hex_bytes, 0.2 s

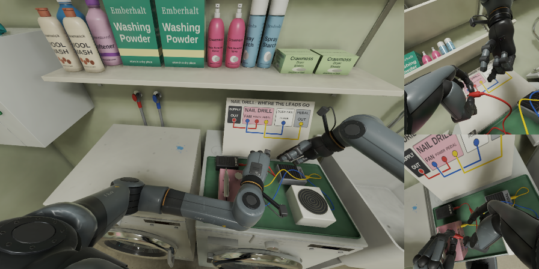R 290 424 351, -84 52 -17, 35 75 56, 17, tips 17 23 123, 26 70 125, 6 44 75, -13 41 67. L 222 450 361, 36 65 67, -18 75 -64, 0, tips 16 -33 107, 25 -54 109, 6 -45 63, -14 -43 56. Base. Camera 628, 0 66 75, 100 0 0

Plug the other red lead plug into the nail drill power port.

7EF7E29117E98DA869D23800800800800800800800800800800800800800800800800800800FFF800800800800800800800800800800800800800800800
